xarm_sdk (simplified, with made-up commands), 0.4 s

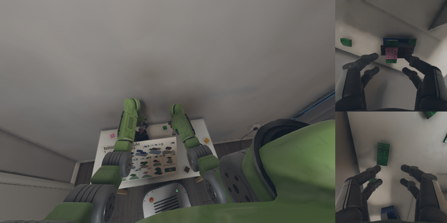R 508 -201 70, -1 1 -100, -100 10 1, 44, tips 18 -30 147, 18 30 146, -18 30 147, -18 -30 147. L 563 48 141, -1 1 -100, -23 97 1, 57, tips 18 37 147, 18 -37 147, -18 -36 146, -18 36 147. Base. Camera 105 -22 911, 57 -17 -81, -29 -96 0
right.set_servo_cartesian([507.6, -200.8, 69.9, 179.6, 0.4, -95.6])
right.set_gripper_position(295)
right.move_thumb(18.4, -30.0, 146.7)
right.move_index(18.4, 29.7, 146.4)
right.move_middle(-18.4, 29.5, 146.7)
right.move_ring(-18.4, -29.7, 147.0)
left.set_servo_cartesian([563.4, 48.3, 140.8, 179.4, -0.4, -166.7])
left.set_gripper_position(387)
left.move_thumb(18.4, 36.9, 146.5)
left.move_index(18.4, -36.6, 147.0)
left.move_middle(-18.4, -36.0, 146.5)
left.move_ring(-18.4, 35.8, 146.8)
base.move(0.0, 0.0, 0.0)

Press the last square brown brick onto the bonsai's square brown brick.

right.set_servo_cartesian([507.7, -200.8, 69.7, 179.6, 0.4, -95.6])
right.set_gripper_position(294)
right.move_thumb(18.4, -30.6, 146.7)
right.move_index(18.4, 29.8, 146.3)
right.move_middle(-18.4, 29.4, 146.5)
right.move_ring(-18.4, -29.5, 146.7)
left.set_servo_cartesian([561.3, 45.7, 158.5, 179.6, 0.1, -155.8])
left.set_gripper_position(386)
left.move_thumb(18.4, 36.6, 146.7)
left.move_index(18.4, -37.1, 147.1)
left.move_middle(-18.4, -36.7, 146.5)
left.move_ring(-18.4, 36.1, 146.6)
base.move(-0.2, -0.1, 0.0)
